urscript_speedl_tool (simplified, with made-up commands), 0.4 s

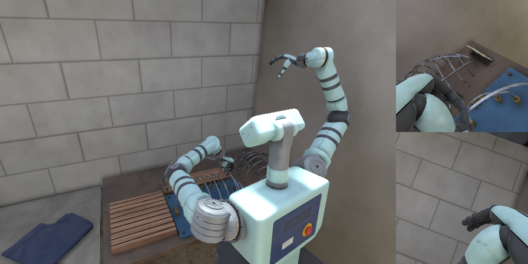R 364 140 1058, -62 70 35, -17 -55 82, 81, tips 13 -10 103, 18 89 104, 3 90 105. L 166 678 990, 1 99 -13, -94 -4 -35, 0, tips 15 -33 90, 16 -43 91, 6 -37 53. Base. Camera 827, 0 40 92, 100 0 0

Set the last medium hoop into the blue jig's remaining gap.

right: speedl(in_tool([0.000, 0.000, 0.000, 0.00, 0.00, 0.00]), a=5)
right: rq_move(0)
right: set_thumb([0.000, 0.000, 0.000])
right: set_index([0.000, 0.000, 0.000])
right: set_middle([0.000, 0.000, 0.000])
left: speedl(in_tool([-0.001, -0.008, 0.014, 0.02, -0.04, 0.00]), a=5)
left: rq_move(255)
left: set_thumb([0.000, 0.000, 0.000])
left: set_index([0.000, 0.000, 0.000])
left: set_middle([0.000, 0.000, 0.000])
set_base([0.000, 0.000, 0.000])
